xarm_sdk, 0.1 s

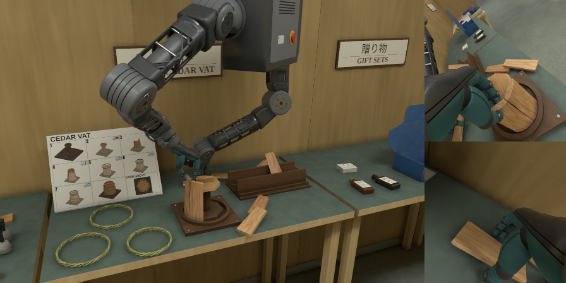R 295 -67 16, 1 -1 -100, 59 -81 2, 70, tips 15 4 125, 23 89 126, 7 89 125, -10 40 66. L 172 195 170, 5 1 -100, 66 75 4, 7, tips 15 -36 123, 23 -59 124, 6 -58 125, -10 -43 56. Base. Camera -464 1096 692, 48 -81 -33, -86 -51 -1
right.set_servo_cartesian([294.6, -67.0, 16.4, 179.1, 0.0, 36.1])
right.set_gripper_position(616)
right.move_thumb(14.7, 4.4, 124.6)
right.move_index(23.3, 89.0, 125.9)
right.move_middle(6.6, 89.1, 125.3)
right.move_ring(-10.1, 40.4, 65.9)
left.set_servo_cartesian([171.7, 194.6, 170.4, 177.6, 1.7, 138.7])
left.set_gripper_position(66)
left.move_thumb(15.3, -35.9, 123.1)
left.move_index(23.2, -58.5, 124.5)
left.move_middle(6.0, -58.1, 125.2)
left.move_ring(-10.1, -43.4, 55.6)
base.move(0.0, 0.0, 0.0)

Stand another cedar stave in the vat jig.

right.set_servo_cartesian([295.2, -66.6, 11.5, 179.1, 0.0, 36.1])
right.move_thumb(14.8, 4.2, 124.5)
right.move_index(23.3, 88.8, 125.9)
right.move_middle(6.6, 89.6, 125.5)
right.move_ring(-9.4, 40.4, 66.0)
left.set_servo_cartesian([171.7, 194.7, 166.9, 177.6, 1.8, 138.6])
left.set_gripper_position(0)
left.move_thumb(16.8, -55.8, 115.1)
left.move_index(22.1, -49.5, 121.4)
left.move_middle(5.2, -47.6, 119.7)
left.move_ring(-10.1, -43.4, 55.5)
base.move(-0.1, -0.1, 0.0)
